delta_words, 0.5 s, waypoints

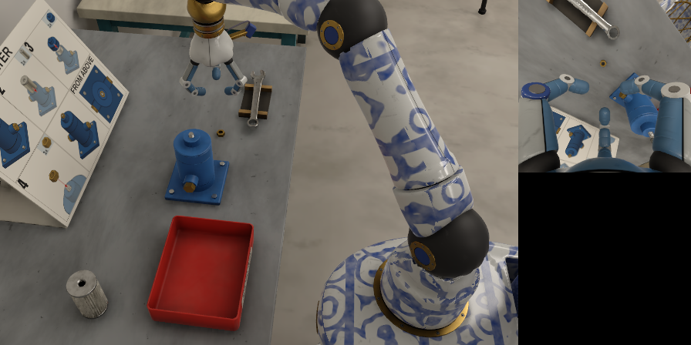R -95 714 846, 2 100 2, 1 2 -100, 48, tips 0 -32 132, 27 16 132, -28 16 133. Base. Camera 861, 0 76 65, 100 0 0

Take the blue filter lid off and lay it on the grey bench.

R left 33 up 33 near 106 cw 1 open 1t500500501i500500500m500501500
